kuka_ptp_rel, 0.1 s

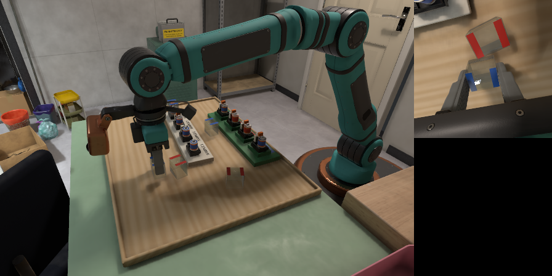R joints -22 30 68 0 83 8, 881 336 880, 0 0 -100, -24 97 0, 39. Camera 816 833 1263, -9 -84 -54, -99 11 0

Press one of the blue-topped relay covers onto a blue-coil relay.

PTP_REL {A1 -0.01, A2 -0.11, A3 -0.98, A4 0.00, A5 1.08, A6 0.01}
GRIP(33.3)
